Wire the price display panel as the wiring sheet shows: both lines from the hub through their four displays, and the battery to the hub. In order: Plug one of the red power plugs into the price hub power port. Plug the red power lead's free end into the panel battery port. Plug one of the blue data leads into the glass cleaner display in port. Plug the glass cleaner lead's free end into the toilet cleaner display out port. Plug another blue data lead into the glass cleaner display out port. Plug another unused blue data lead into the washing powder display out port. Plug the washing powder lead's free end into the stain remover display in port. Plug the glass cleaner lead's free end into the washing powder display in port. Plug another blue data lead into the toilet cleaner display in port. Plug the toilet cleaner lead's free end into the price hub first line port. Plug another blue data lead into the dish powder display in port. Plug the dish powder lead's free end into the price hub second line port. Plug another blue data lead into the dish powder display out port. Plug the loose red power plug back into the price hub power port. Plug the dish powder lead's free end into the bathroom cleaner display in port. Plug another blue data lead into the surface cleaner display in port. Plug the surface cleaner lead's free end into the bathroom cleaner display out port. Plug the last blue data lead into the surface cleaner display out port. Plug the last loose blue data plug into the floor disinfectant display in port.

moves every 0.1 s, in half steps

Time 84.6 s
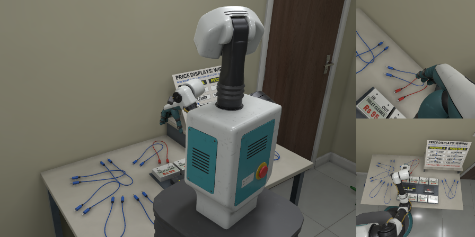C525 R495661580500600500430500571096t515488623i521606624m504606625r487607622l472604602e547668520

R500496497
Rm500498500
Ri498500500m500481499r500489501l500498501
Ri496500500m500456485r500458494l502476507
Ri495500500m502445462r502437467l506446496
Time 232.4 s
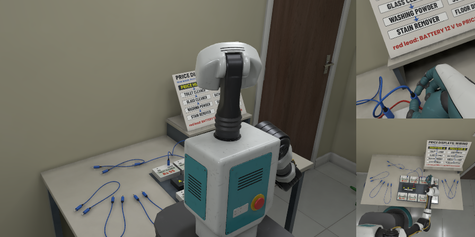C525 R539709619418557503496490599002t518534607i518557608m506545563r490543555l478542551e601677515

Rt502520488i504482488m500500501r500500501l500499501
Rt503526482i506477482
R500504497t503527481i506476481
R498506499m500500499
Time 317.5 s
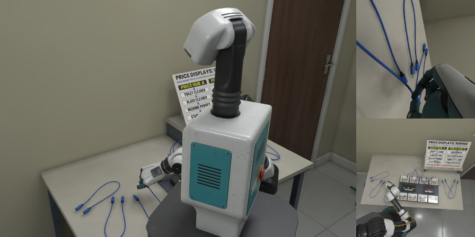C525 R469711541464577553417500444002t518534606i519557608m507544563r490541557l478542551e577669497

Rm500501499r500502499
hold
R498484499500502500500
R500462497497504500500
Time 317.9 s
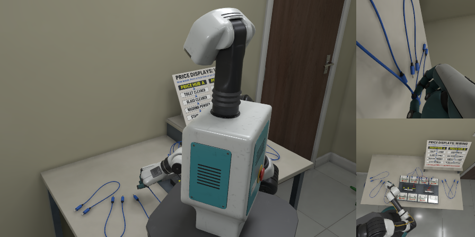C525 R469710541464577553417500445002t518534606i519557608m506545562r490543556l478542551e577669497

R502442497493510499500
R506432499486520499500
R506438502480526500500
R505452504478530498500
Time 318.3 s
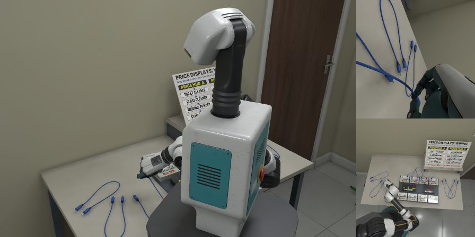C525 R471698541471582550411495455002t518534606i519557608m506545562r490543556l478542551e580665504

R505466507480532500500
R504476508480532502500
R504480508480532502500
R504484508482532504500
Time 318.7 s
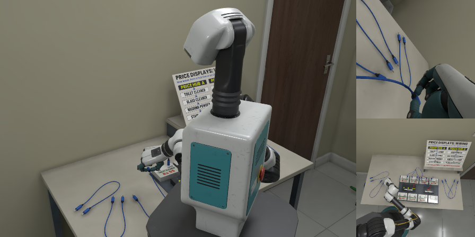C525 R473693543481588543403490478002t518534606i519557608m506545562r490543556l478542551e580663507

R503486510481532505500
R503488510482532506500
R501488511482532506500
R500488513482532506500
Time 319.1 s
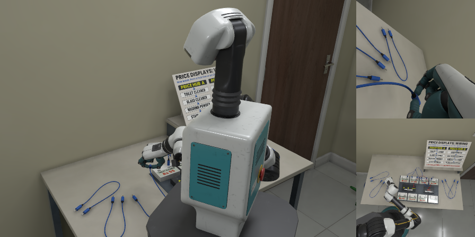C525 R474691545486593534401484503002t518534606i519557608m506545562r490543556l478542551e580663508

R500490513484532508500
R500492513484532508500
R500494513485532509500
R500494516484532510500
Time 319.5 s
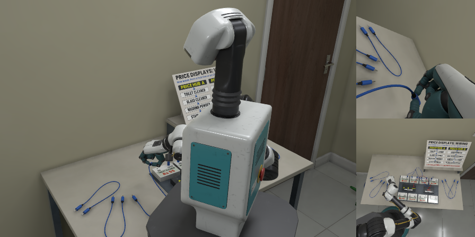C525 R475689548487596526406480527002t518534606i519557608m506545562r490543556l478542551e579663509

R499494514484532510500
R499494514486532512500
R498494516486532512500
R499496517486532512500
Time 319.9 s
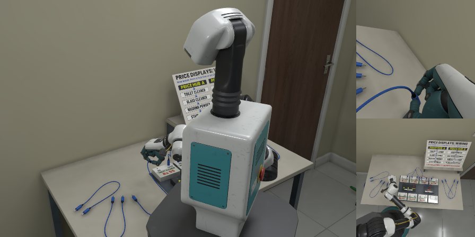C525 R475689551484597518417477551002t518534606i519557608m506545562r490543556l478542551e578663509

R499496517487532513500
R499496517488532516500
R498496519488530516500
R500496520488530516500
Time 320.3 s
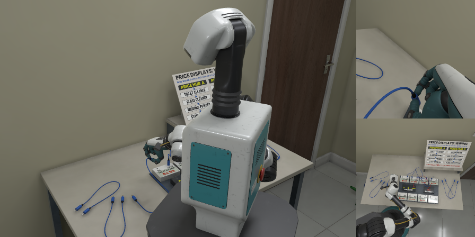C525 R475688554478597513431475568002t518534606i519557608m506545562r490543556l478542551e578664509

R500496520488532516500
R500496520488532516500
R500498520489532517500
R500500520489530517500
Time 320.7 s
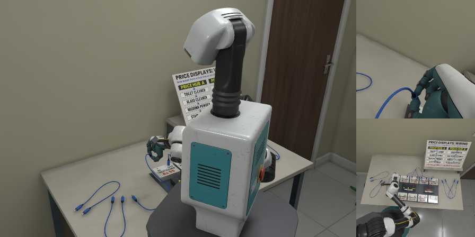C525 R475688559469595510451475584002t518534606i519557608m506545562r490543556l478542551e576664508

R500500520489530517500
R501500521491530518500
R501500521492532519500
R503500522492530519500
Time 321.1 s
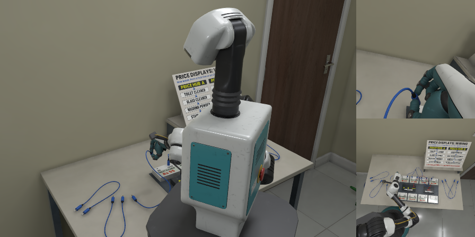C525 R475688564458590512478477595002t518534606i519557608m506545562r490543556l478542551e575666507

R503500522491530521500
R503502522491530521500
R503504522491530521500
R503506522494530521500
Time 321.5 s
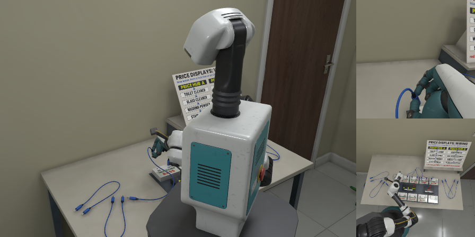C525 R475689569448584516502482598002t517534606i519557608m506545562r490543556l478542551e573667506

R504506521495530522500
R504508521495528522500
R505512522494528523500
R507516523494528523500
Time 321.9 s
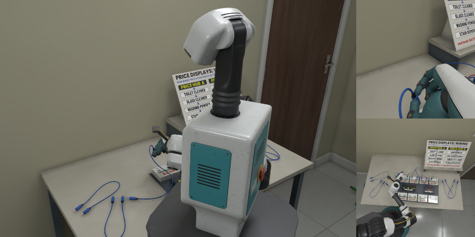C525 R476690574440576523522487597002t517534606i519557608m506545562r490543556l478542551e571669504

R508522522495528522500
R507528521497526523500
R503534515498522519500
R503540510497516513500
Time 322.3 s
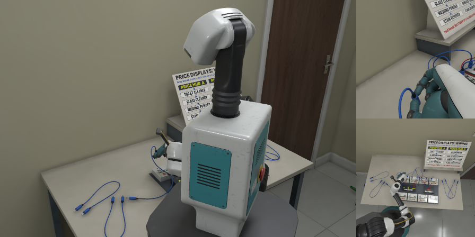C525 R478697580433566534543497590002t518534606i519557608m506545562r490543556l478542551e568671501

R502534504499508507500
R500518500
R498502499500500500500
Rt501504499i501494496
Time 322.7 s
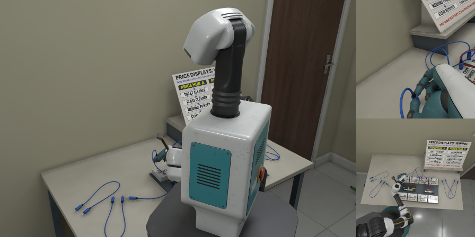C525 R478702580432564537546498589002t517534606i519557608m506545562r490543556l478542551e567672499

hold
hold
hold
R501506498496500499500
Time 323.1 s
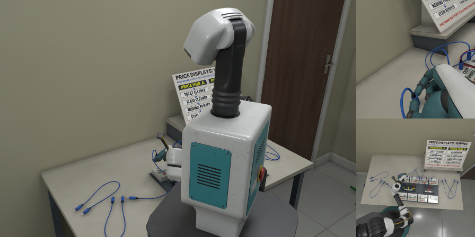C525 R478701581432564536546499589003t518534606i519557607m506545562r490543556l478542551e567672499

R503516500494502498500
R503522500
R498522499498500499500
R498518499
